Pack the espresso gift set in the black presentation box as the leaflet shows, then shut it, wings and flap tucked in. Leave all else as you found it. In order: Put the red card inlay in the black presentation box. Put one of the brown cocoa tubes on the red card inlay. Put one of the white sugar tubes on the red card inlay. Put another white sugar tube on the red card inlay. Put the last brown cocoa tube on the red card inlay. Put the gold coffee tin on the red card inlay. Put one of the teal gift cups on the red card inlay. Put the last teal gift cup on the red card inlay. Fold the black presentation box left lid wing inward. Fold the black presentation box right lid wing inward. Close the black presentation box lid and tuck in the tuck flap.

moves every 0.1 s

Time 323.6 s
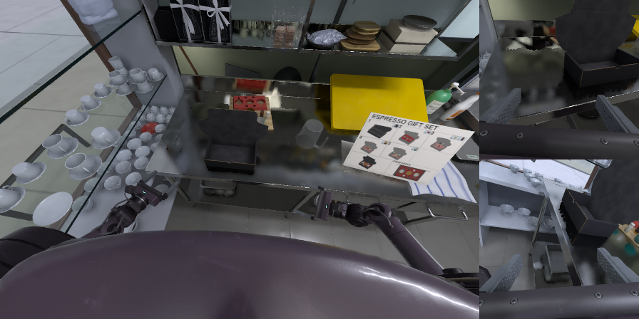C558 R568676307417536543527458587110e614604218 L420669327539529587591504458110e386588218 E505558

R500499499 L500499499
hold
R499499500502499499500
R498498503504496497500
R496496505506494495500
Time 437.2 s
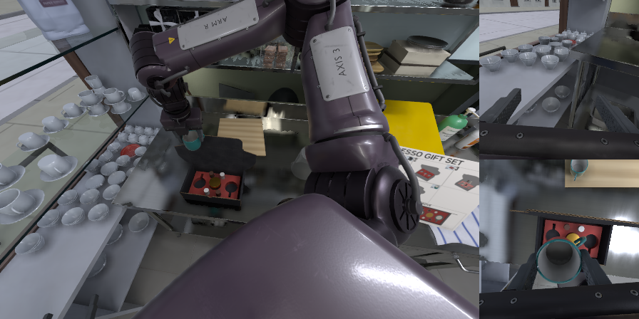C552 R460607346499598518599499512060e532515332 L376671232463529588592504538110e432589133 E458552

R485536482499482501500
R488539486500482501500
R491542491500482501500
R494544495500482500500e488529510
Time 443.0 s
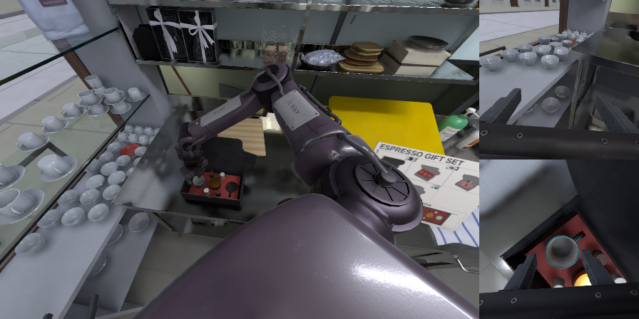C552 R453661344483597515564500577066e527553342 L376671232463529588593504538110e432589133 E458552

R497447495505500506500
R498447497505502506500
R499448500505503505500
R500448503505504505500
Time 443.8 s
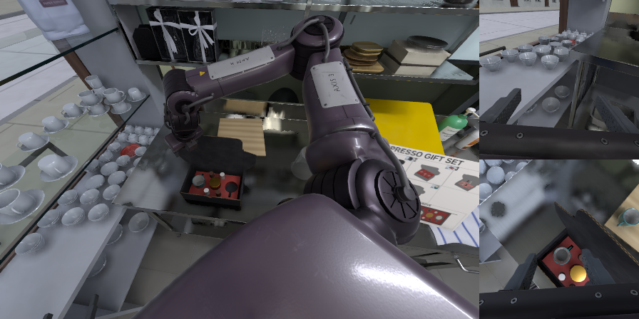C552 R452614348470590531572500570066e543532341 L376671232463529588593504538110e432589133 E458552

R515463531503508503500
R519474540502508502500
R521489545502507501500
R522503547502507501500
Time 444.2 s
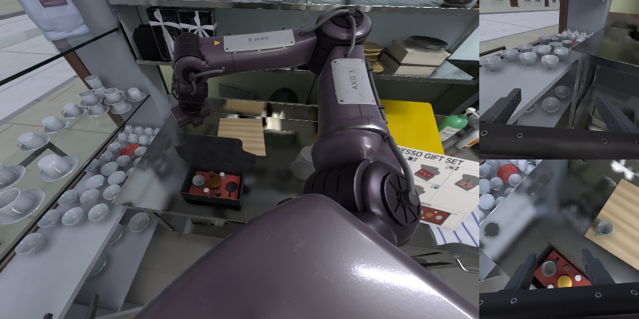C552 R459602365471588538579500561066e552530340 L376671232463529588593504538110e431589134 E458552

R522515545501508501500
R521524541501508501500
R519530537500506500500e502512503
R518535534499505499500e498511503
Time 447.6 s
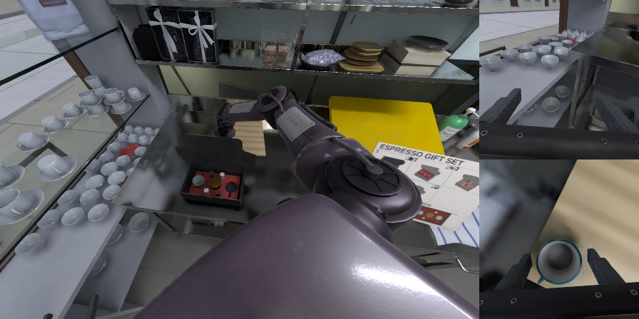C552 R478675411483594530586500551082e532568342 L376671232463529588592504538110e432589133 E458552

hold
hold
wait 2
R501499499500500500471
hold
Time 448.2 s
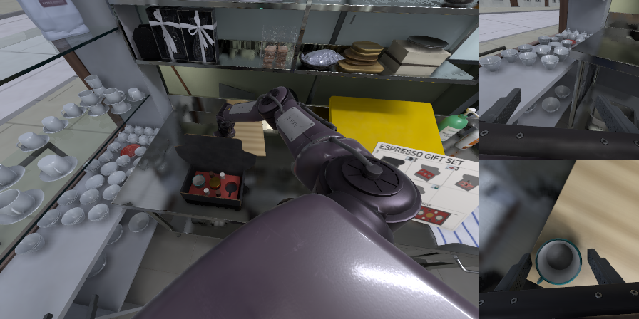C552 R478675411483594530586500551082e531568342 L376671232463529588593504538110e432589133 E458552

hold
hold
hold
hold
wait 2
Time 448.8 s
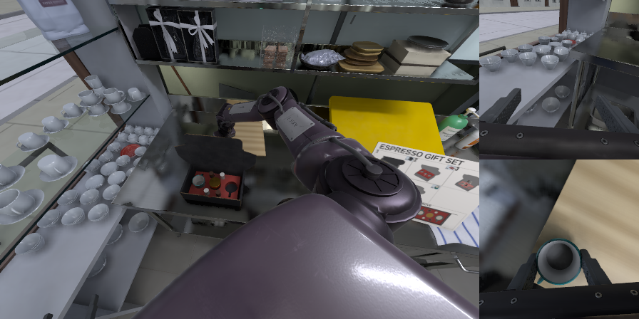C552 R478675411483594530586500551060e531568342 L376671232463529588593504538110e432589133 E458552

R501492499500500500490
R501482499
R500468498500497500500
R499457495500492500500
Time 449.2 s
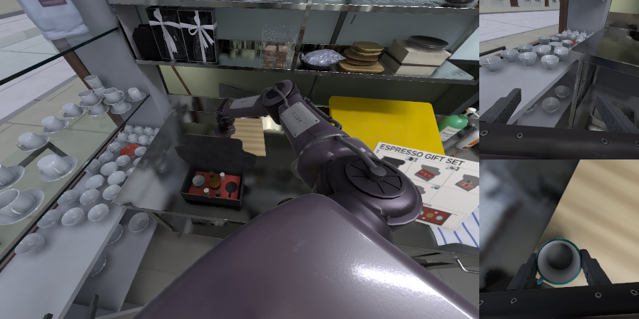C552 R478668410483594529585500552060e535563343 L376671232463529588593504538110e432589133 E458552

R498451490500487500500
R497449486500484500500
R496449483499483500500
R495450481499483500500
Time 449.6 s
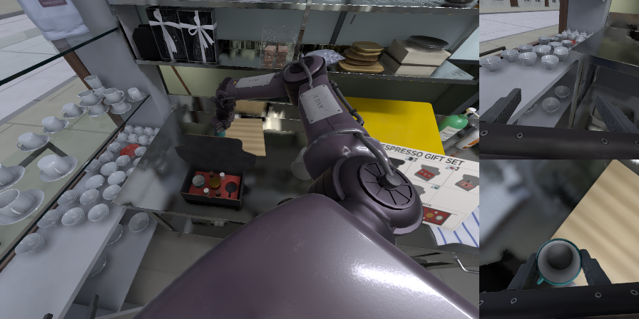C552 R476645405476594525571500570060e546549344 L376671232463529588593504538110e431589133 E458552

R495451479500484500500
R495451476500485500500
R495452473499486500500
R495454471499487500500
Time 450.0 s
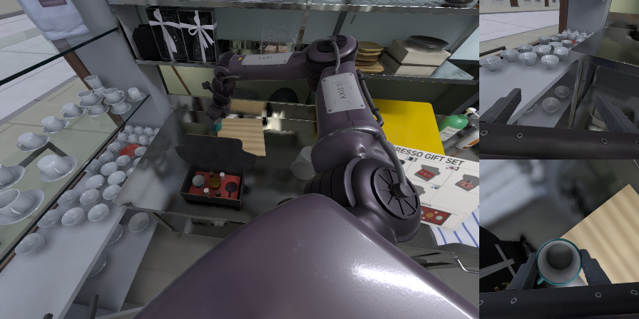C552 R474624395471594519553500585060e555539342 L376671232463529588593504538110e431589133 E458552

R495456468500489500500
R495458465500490500500e508482494
R495462462499492499500
R496466458499495499500
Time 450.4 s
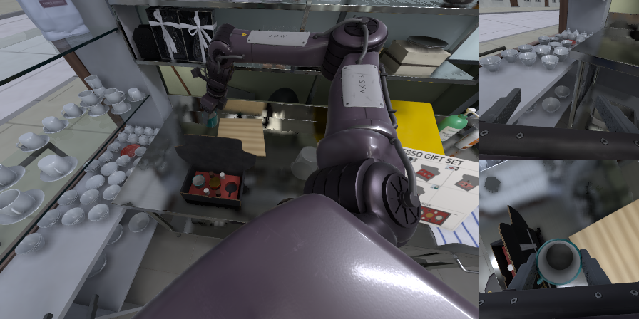C552 R471606380469594514540499592060e560532339 L376671232463529588593504538110e431589133 E458552

R497473454499497500500
R500482451
R503497449
R506510451500502500500
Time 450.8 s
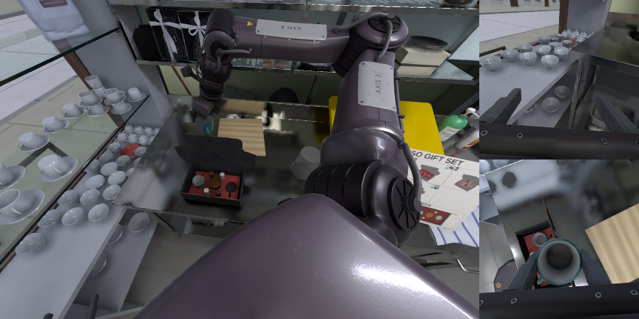C552 R471599359468594513537499593060e566531337 L376671232463529588593504538110e431589133 E458552

R510524457500504500500e508507499
R513535465499505500500e507510500
R515542474499507500500e506513501
R516545480500509500500e504516503
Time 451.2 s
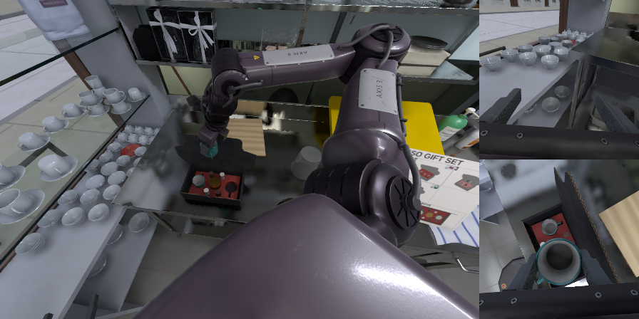C552 R476613343470594516545500589060e570535337 L376671232463529588593504538110e431589133 E458552

R517547486500510500500e503516503
R518548490500511500500e503519503
R519548494500512500500e503524503
R519549497500513500500
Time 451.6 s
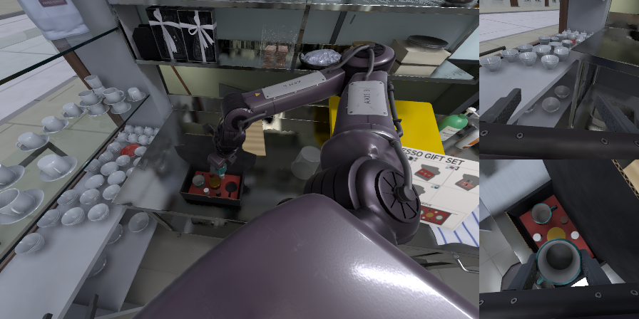C552 R484635339473594521560499580060e571544339 L376670232463529588592504538110e431589133 E458552

R519549500500514501500e501524503
R519548502500514500500e500524501
R517545503500512500500e499523500
R513541504500510500500e496519502
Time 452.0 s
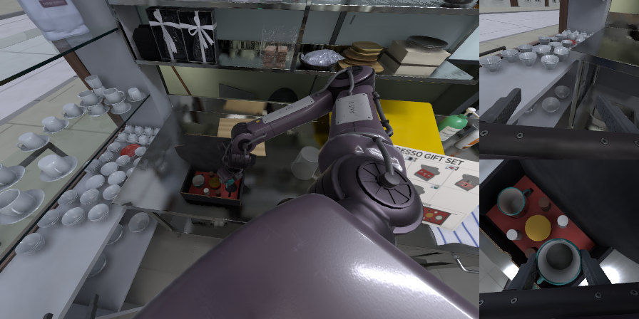C552 R491657340478594526575499566060e571555339 L376671232463529588593504538110e431589133 E458552

R508531502500506501500
R503519500
R500508500
hold
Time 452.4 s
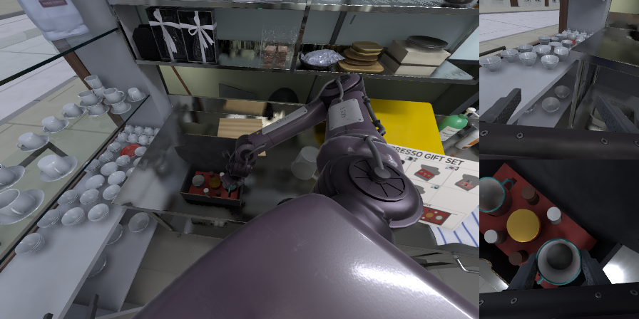C552 R493667341479594527578500562060e569559340 L376671232463529588592504538110e431589133 E458552

R501499499
hold
hold
R501502500
R501504500500499499500
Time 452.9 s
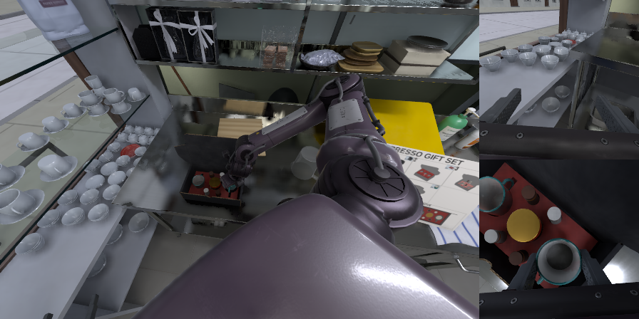C552 R493667341479594527578500562060e569559340 L376671232463529588593504538110e431589133 E458552

R501505499
R501504499
R501504499
R501505499
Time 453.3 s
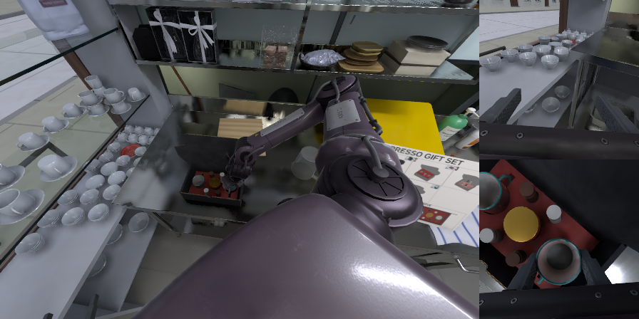C552 R493670341480594526578499563060e568560340 L376671232463529588593504538110e431589133 E458552

R501505499
R501504500
R501504500
R501504499
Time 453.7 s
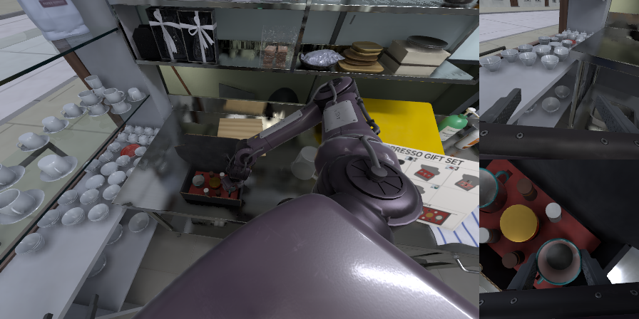C552 R493672341480594526578499563060e567561340 L376671232463529588593504538110e431589133 E458552

R501504499
R501505499e501507499
R500505499e501508499
R501504500e499505499
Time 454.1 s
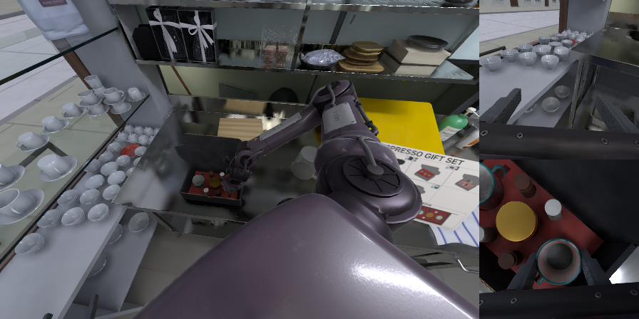C552 R493674340480594526578499563060e567563340 L376670232463529588593504538110e431589133 E458552

R501503500
R501502499
hold
hold
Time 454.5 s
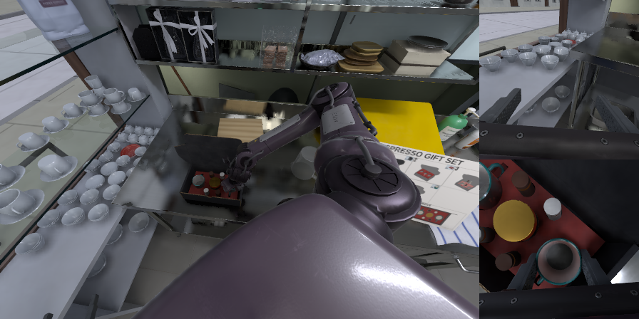C552 R493676341480594526578499563060e567564340 L376671232463529588593504538110e431589133 E458552

R500500500501500500510
R500500500501500500507
R501499499
hold
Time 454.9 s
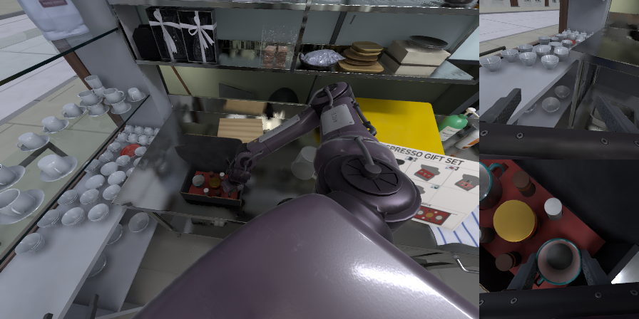C552 R493676340480594527578499563062e566564340 L376671232463529588593504538110e431589133 E458552

hold
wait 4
R501499500
R501497500
R501494500
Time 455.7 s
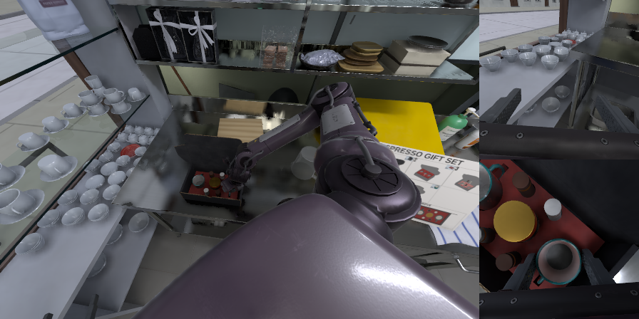C552 R493675341480594527578499563067e567564340 L376671232463529588593504538110e431589133 E458552

R501490499
R499480499501499501500
R496470498502498502500
R485469492504494504500
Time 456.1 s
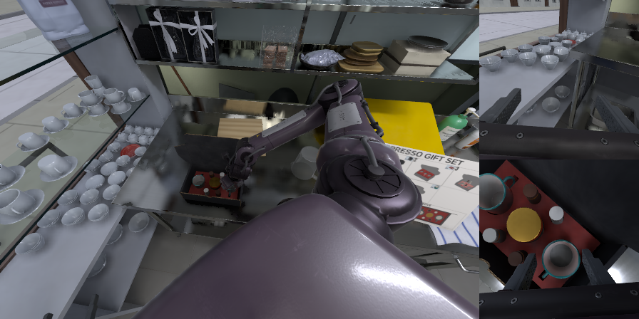C552 R492667340478593528577499564067e570561339 L376671232463529588593504538110e431589133 E458552

R473474486505490505500
R468482482503489503500
R470489480500490500500e469498509
R479493484499493498500
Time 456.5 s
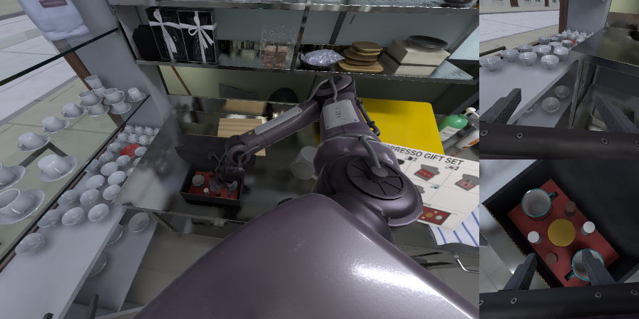C552 R479658333469591528566499575067e563560342 L376671232463529588592504538110e431589134 E458552

R488494490
R496497494499499500500
hold
R502499500500500500500
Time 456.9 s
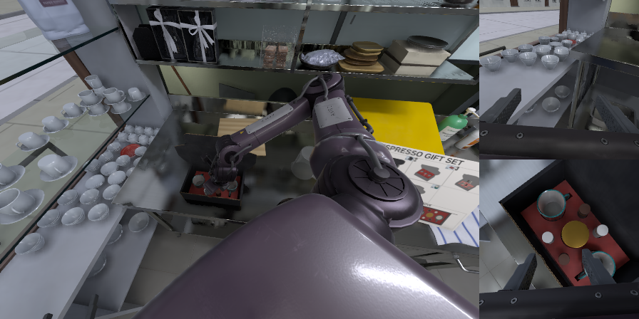C552 R476657330470592526564499577067e559559343 L376670232463529588592504538110e431589133 E458552

hold
hold
hold
hold
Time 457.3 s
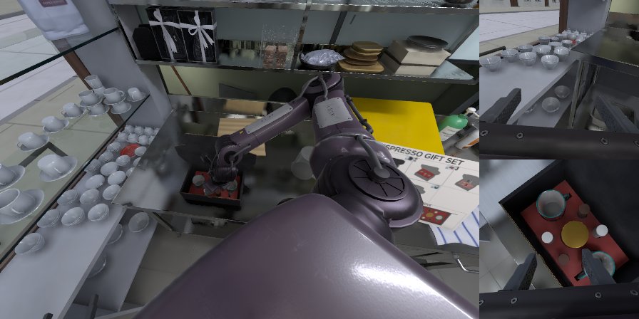C552 R476657330470592526564499577067e558559343 L376670232463529588593504538110e431589133 E458552

R502498500 L501497499
R502491500e499491500 L501491500e501493500
R501483500e499483500 L501483500e501485501
R501478499e499479500 L502478499e500479500
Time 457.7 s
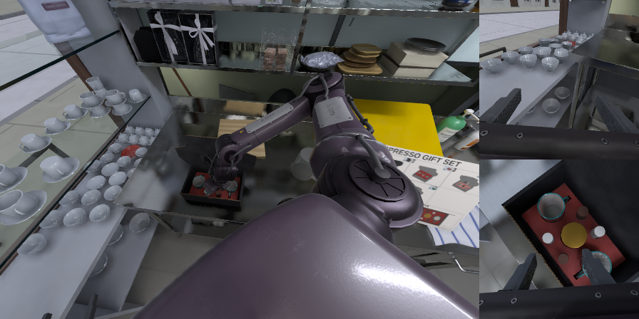C552 R476656330470592526564499577067e558559343 L376670232463529588593504538110e432589133 E458552

R502478499e499480500 L502477499e499479500
R501480500e499481500 L501480500e500481501
R501487500e498485500 L501487500e501488502
hold
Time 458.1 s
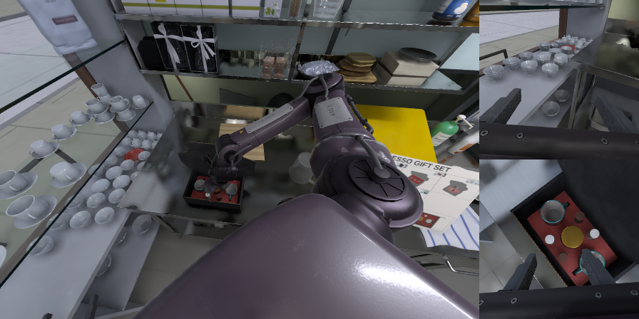C552 R476657330470592526564499577067e558559343 L376671232463529588593504538110e432589133 E458552

hold
hold
hold
hold
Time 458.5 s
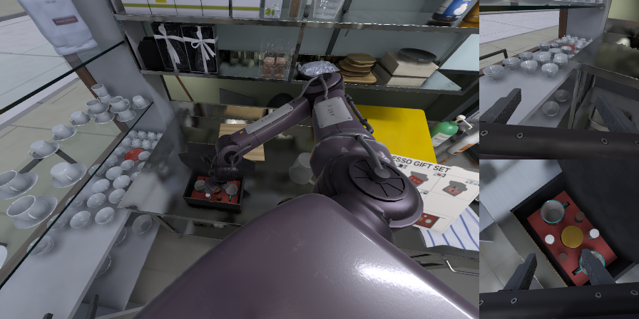C552 R476657330470592526564499577067e558559343 L376671232463529588592504538110e432589133 E458552

B500500499
B499501493
B497503483
B495506473
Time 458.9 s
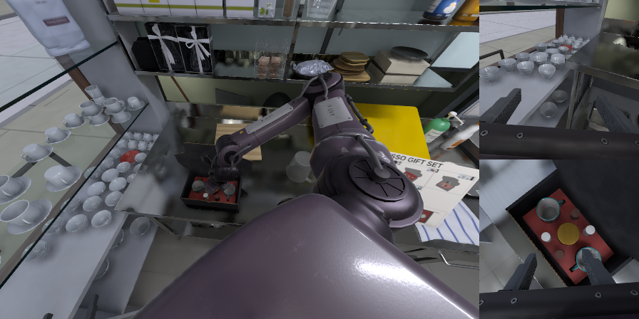C552 R476657330470592526564499577067e557559343 L376670232463529588593504538110e433589132 E458552

B494508464
B493509456
B492510448
B491512441
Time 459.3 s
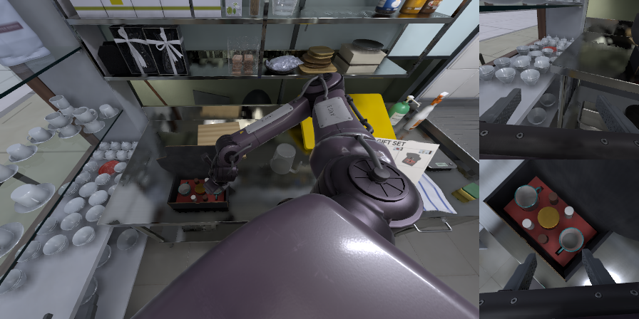C552 R476657330470592526564499577067e555559345 L376670232463529588593504538110e434589132 E458552

B490514435
B489515430
B489515426
B488516423
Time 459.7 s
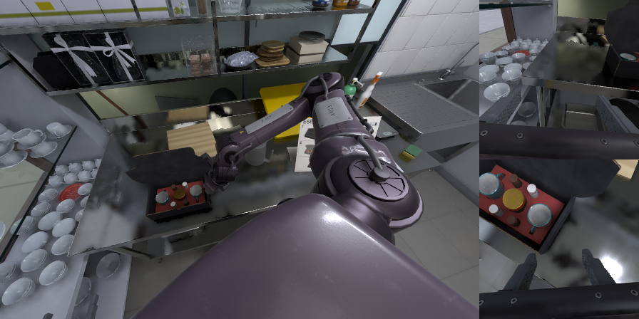C552 R476657330470592526564499577067e555559345 L376670232463529588593504538110e434589132 E458552

B488516423
B488516423
B489516423
B489516425
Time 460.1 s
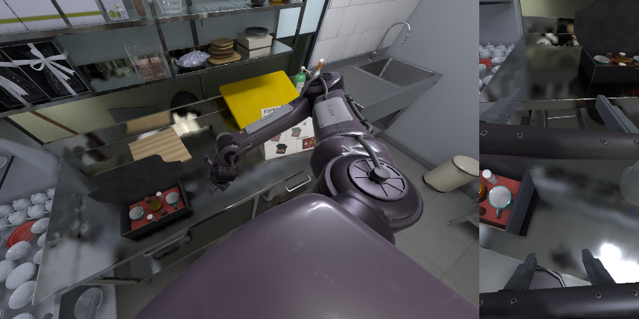C552 R476657330470592526564499577067e554559345 L376670232463529588593504538110e434589132 E458552

B489515429
B490514434
B491512441
B492511448
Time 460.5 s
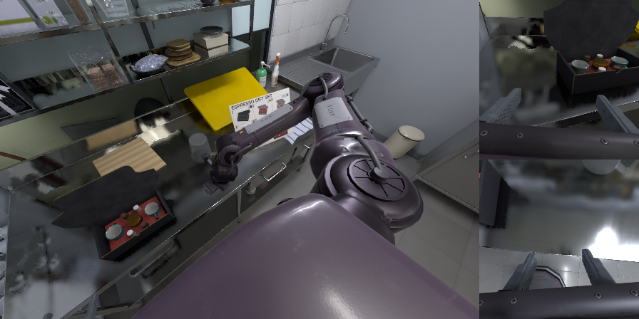C552 R476657330470592526564499577067e556559345 L376670232463529588593504538110e433589133 E458552

B493509455
B494507463
B495505472
B497504481
